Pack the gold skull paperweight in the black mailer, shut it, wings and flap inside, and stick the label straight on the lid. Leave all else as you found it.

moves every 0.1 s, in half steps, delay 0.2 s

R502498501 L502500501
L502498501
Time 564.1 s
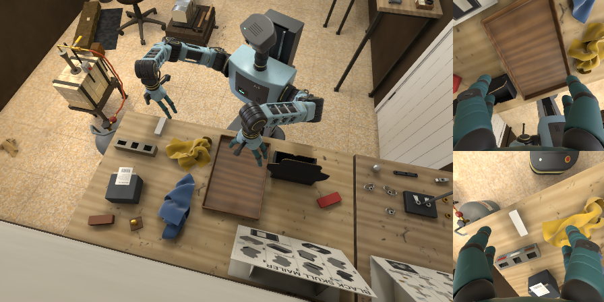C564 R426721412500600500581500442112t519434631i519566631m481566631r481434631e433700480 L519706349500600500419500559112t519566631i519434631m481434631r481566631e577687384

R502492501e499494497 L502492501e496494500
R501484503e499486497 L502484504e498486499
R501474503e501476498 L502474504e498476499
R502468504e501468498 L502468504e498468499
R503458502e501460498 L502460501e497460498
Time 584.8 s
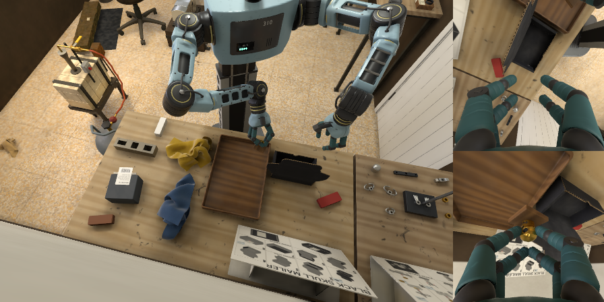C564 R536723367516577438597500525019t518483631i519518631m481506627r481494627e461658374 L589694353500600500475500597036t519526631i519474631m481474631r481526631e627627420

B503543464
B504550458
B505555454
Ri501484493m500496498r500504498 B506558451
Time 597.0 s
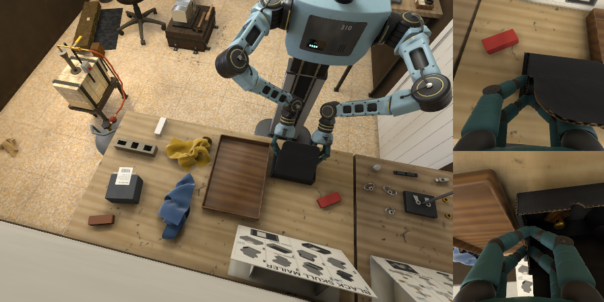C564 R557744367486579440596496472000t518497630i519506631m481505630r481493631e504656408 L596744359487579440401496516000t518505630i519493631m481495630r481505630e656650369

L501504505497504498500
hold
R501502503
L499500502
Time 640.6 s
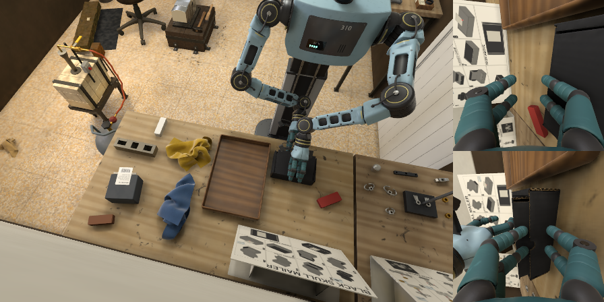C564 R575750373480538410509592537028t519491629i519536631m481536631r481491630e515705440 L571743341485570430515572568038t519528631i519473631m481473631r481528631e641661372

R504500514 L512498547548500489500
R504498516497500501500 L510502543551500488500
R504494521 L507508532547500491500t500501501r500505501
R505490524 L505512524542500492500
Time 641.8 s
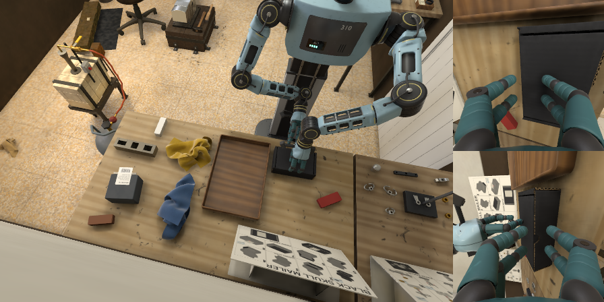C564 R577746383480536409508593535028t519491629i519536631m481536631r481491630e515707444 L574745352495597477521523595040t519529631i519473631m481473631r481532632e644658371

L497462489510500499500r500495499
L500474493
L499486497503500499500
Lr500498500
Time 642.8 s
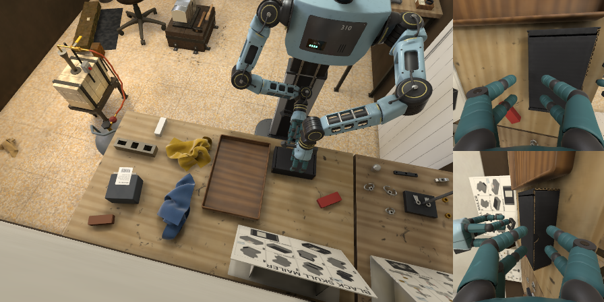C564 R577746383480536409508593535028t519491629i519536631m481536631r481491630e515707444 L573739350497598482521518596038t519527631i519473631m481473631r481527631e645655371

R432470509501498498500t499489502i500488500e429464507 L526456443507540495500t500494500m500505500r500495500
R411462510r500495500 L532444426510552494500t500494500i500505500m500505500r500495500
R396454511503498499500 L533444424509554496500t500494500i500505500m500505500r500495500
R393452512503498499500 L528452436508548498500t500494500m500505500r500495500
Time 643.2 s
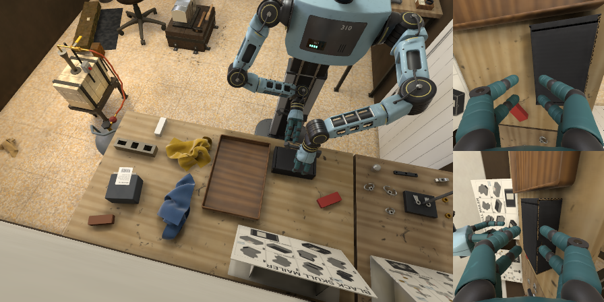C564 R569743384481537409508593536028t518479631i519523631m481523632r481479631e505701446 L576734343496599486537514592028t519522631i519478631m481478631r481522631e648652370

R392452514502498501500 L520468461505532499500t500494500i500505500m500505500r500495500
R392452514502498501500 L511482481t500494500i500505500m500505500r500495500
R392452514502498501500 Lt500495500m500505500r500495500
R395452513503498499500 Li500505500m500505500r500495500
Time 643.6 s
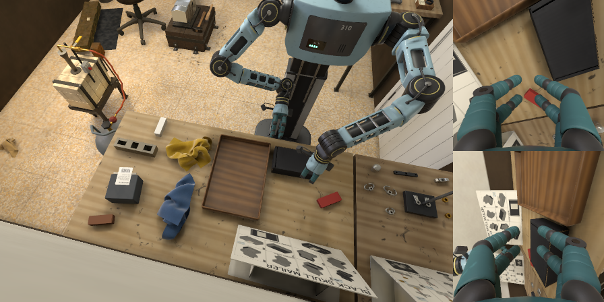C564 R547734387483539410508592538028t518478631i519522631m481522631r481478631e487688453 L581726332495600493560509579013t519514631i519484631m481484631r481516631e650650370

R412460511 Li500505500m500505500r500495500
R435468508500498500500 Lt500495498i500506498m500506498r500494498
R465482505 Lt500499500i500502500m500502500r500498500
hold
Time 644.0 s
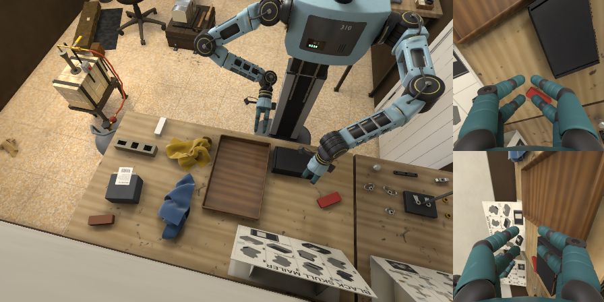C564 R532727388484541410508591540028t518478631i519522631m481522631r481478631e476671464 L581726332495600493561509579006t519510631i519489631m481489631r481511631e650650370

Lt500502501
hold
hold
hold
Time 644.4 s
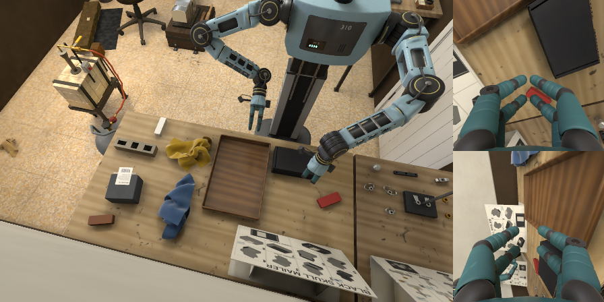C564 R529726388485540410508592540028t518478631i519522631m481522631r481478631e475669466 L581726332495600493561509579004t519510631i519490631m481490631r481510631e650650370

hold
hold
L503500502
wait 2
L503498502 B499497503
B498490511
B498479523
B497468534
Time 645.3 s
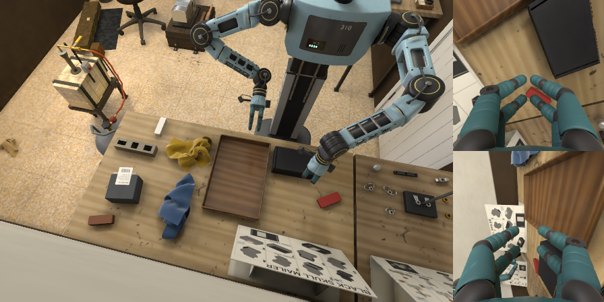C564 R529725388485540410507592540028t518478631i519522631m481522631r481478631e474669465 L582726332495600493560509579004t519510631i519490631m481490631r481510631e650650371

B496459544
B496452552
B496447558
B496444561
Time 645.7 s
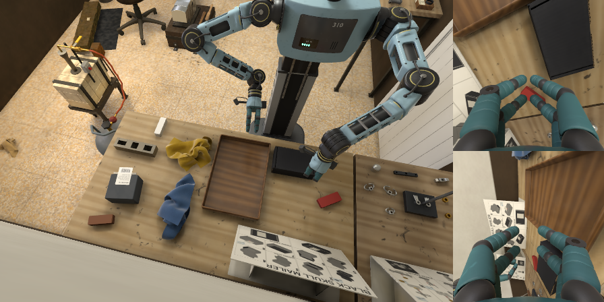C564 R524725385496540409502592540028t518478631i519522631m481522631r481478631e459669453 L583726335496600492551509586004t519510631i519490631m481490631r481510631e645650383

B496444562
R502500501 B496445560
B496448556
B496454549
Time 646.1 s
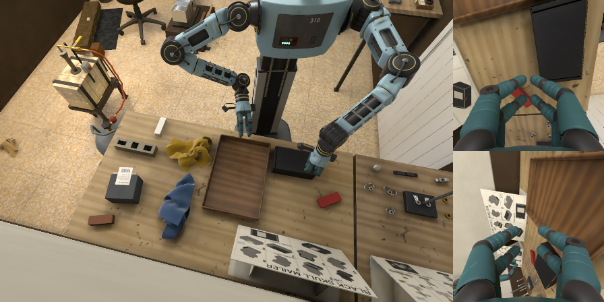C564 R516726378515540410494592540028t518478631i519522631m481522631r481478631e441669433 L584726341498600491532509594004t519510631i519490631m481490631r481510631e637650400

B496463541
B497472531
B498482520
hold
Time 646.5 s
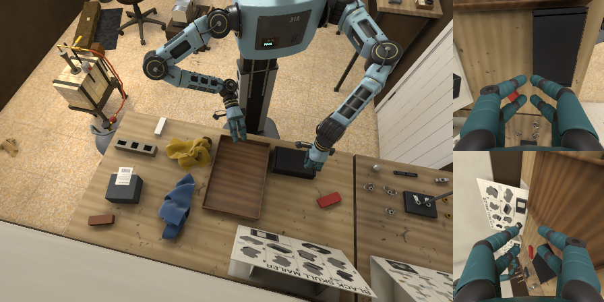C564 R512726373526540412489592539028t518478631i519522631m481522631r481478631e430669418 L584726345499600491519509598004t519510631i519490631m481490631r481510631e629650410

hold
hold
hold
hold
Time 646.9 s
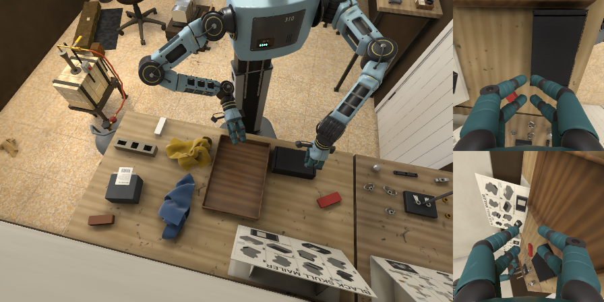C564 R513726372528540413488592539028t518478631i519522631m481522631r481478631e429669416 L585726346499600491518509598004t519510631i519490631m481490631r481510631e629650411

hold
hold
hold
hold
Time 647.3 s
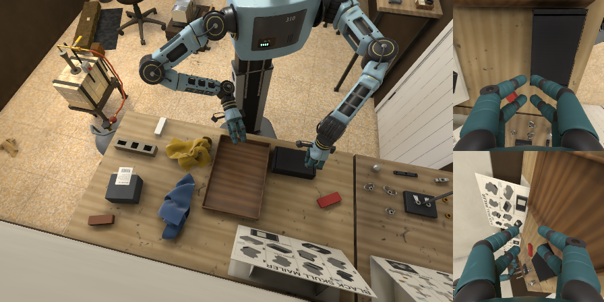C564 R512726372528540413489592539028t518478631i519522631m481522631r481478631e429669416 L584726346499600491518509598004t519510631i519490631m481490631r481510631e628650411

R478500501500502500500
R447504499500504500500
R410508496500508500500
R383510494502510501500
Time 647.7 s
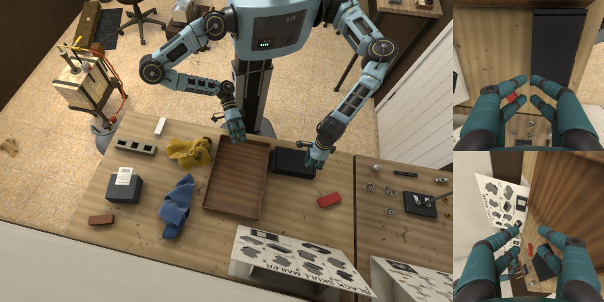C564 R510726372527540413489592539028t518478631i519522631m481522631r481478631e427666418 L585726346499600491518509598004t519510631i519490631m481490631r481510631e628650411

R367512494502510501500
R360512495502510501500
R360512495500512500500
R361512493502512501500
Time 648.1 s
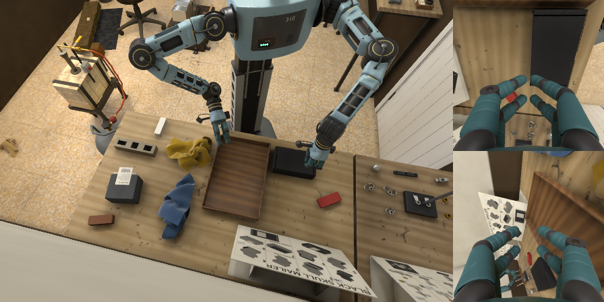C564 R489728370522541412491591540028t518478631i519522631m481522631r481478631e421652428 L584726346499600491518509598004t519510631i519490631m481490631r481510631e628650411

R361512493501512503500
R361512493501512503500
R360512495500512500500
R360512495500512500500e499474522
